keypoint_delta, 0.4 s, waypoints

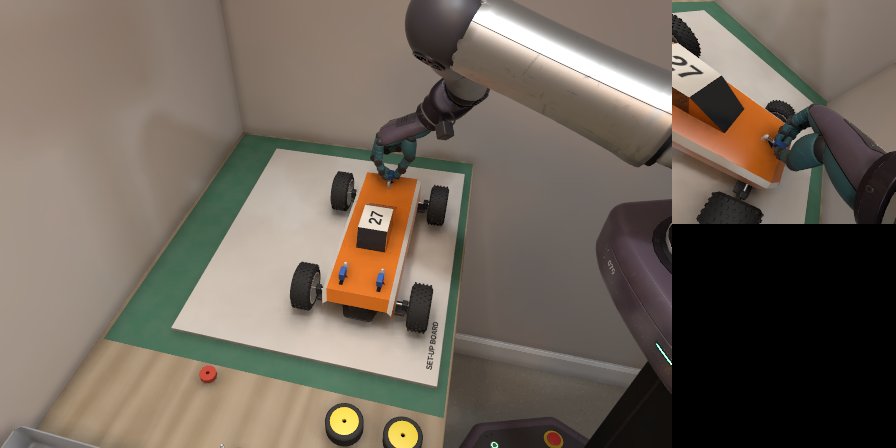R 99 644 823, -4 100 0, -97 -4 23, 5, tips 15 38 124, 23 58 125, 6 58 125, -10 43 56, -22 41 51. Base. Camera 759, -2 69 72, 100 2 0

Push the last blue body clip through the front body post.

R498500490494500501504500499t501514495i499492497m499492496r500500500l501500500 B500500500
